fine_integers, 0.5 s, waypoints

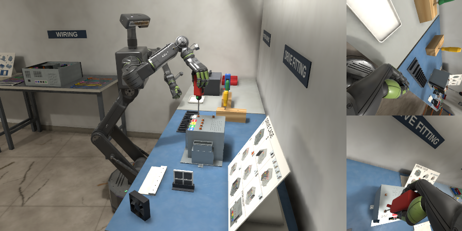R 443 -475 330, 1 2 -100, 77 -64 -1, 36, tips 10 19 124, 22 67 125, 6 71 125, -12 62 121, -28 65 109. L 307 96 111, -1 -100 4, -53 4 84, 0, tips 15 -44 124, 21 -54 126, 4 -51 125, -13 -51 121, -28 -53 109. Base. Camera 372 -1775 676, -5 93 -37, 100 4 -3
44251,-47452,33029,-28279,-13309,-222,3563,973,1859,12401,2231,6743,12486,575,7101,12463,-1219,6226,12093,-2800,6524,10949,30666,9609,11144,14795,-4395,4369,0,1482,-4409,12419,2109,-5419,12584,440,-5061,12540,-1278,-5076,12145,-2773,-5293,10934,0,0,0

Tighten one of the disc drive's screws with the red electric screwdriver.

44251,-47452,32429,-28279,-13313,-75,2062,2805,6265,10723,1942,4731,11754,496,5337,11809,-1151,5786,11963,-2793,6516,10949,30711,9551,11124,14844,-4392,4330,0,1401,-4706,12297,2110,-5110,12468,450,-4958,12491,-1278,-5071,12147,-2770,-5315,10934,16,36,0
